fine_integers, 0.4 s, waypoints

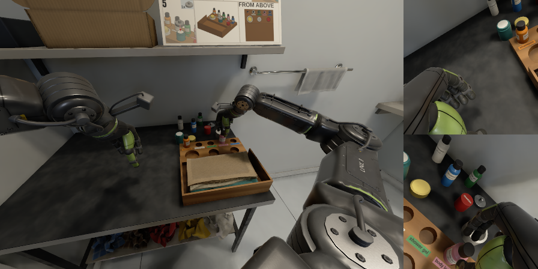R 475 -416 92, 0 0 -100, 97 -23 0, 35, tips 15 22 125, 24 72 125, 7 72 125, -10 41 65, -21 39 59. L 439 -46 160, -16 -6 -99, -96 25 14, 46, tips 15 -16 124, 21 -77 125, 4 -78 125, -13 -78 122, -28 -80 109. Base. Head -33 35. Camera 95 -50 444, 68 -45 -58, -55 -84 0
47540,-41587,9154,-24656,-19425,-30,3500,1469,2190,12451,2380,7181,12500,666,7198,12498,-969,4085,6535,-2100,3905,5949,43866,-4605,16014,18275,-23521,-710,4632,1501,-1615,12433,2089,-7743,12549,393,-7751,12521,-1254,-7786,12182,-2761,-7982,10881,0,0,0,-5801,6184

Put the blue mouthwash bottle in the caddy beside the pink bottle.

47544,-41588,11784,-24658,-19423,-32,3500,1456,2151,12450,2400,7269,12574,670,7190,12502,-969,3990,6605,-2129,3966,5917,43851,-4629,16024,18277,-23522,-709,4620,1513,-1589,12444,2079,-7813,12487,397,-7791,12530,-1276,-7748,12194,-2777,-7925,10899,-4,0,1,-5784,6184
